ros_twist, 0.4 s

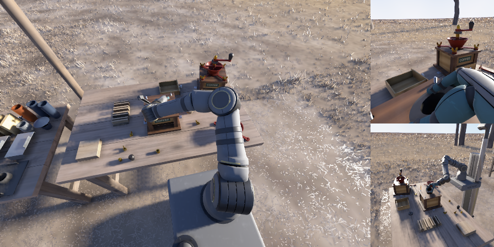R 601 180 952, 66 30 -69, 47 -88 7, 57, tips 17 4 106, 18 70 108, 1 77 105. Base. Head -11 54. Camera 12 145 1526, 57 -12 -81, -20 -98 0

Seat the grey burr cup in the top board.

twist: {linear: {x: 0.016, y: 0.010, z: 0.002}, angular: {x: 0.02, y: -0.03, z: 0.00}}
gripper: {position: 0.042}
thumb: {thumb_x: 0.000, thumb_y: 0.000, thumb_z: 0.000}
index: {index_x: 0.001, index_y: 0.003, index_z: 0.000}
middle: {middle_x: 0.000, middle_y: 0.000, middle_z: 0.000}
cmd_vel: {linear: {x: 0.000, y: 0.000}, angular: {z: 0.000}}
head: {pan: 0.00, tilt: 0.00}
